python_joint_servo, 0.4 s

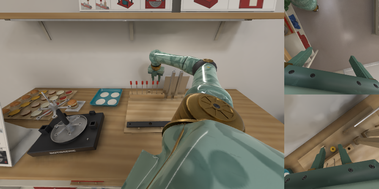R joints 103 93 -98 80 103 -100 -79, 346 -714 1056, 4 -31 -95, -99 -13 0, 38. L joints 124 63 -96 50 149 -150 48, 449 601 1245, 0 0 -100, -1 100 0, 110. Torso joints 380. Base. Head -59 38. Camera 96 -74 1430, 40 -68 -61, -86 -51 0
right.servo_j([1.795, 1.625, -1.715, 1.392, 1.806, -1.749, -1.377])
right.gripper.move(0.038)
left.servo_j([2.170, 1.097, -1.682, 0.870, 2.598, -2.621, 0.838])
left.gripper.move(0.110)
torso.move(0.380)
base.move(0.000, 0.000, 0.000)
head.move(-1.033, 0.660)

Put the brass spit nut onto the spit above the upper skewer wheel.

right.servo_j([1.729, 1.581, -1.748, 1.243, 2.006, -1.615, -2.079])
left.servo_j([2.170, 1.096, -1.681, 0.869, 2.597, -2.621, 0.837])
head.move(-1.031, 0.660)
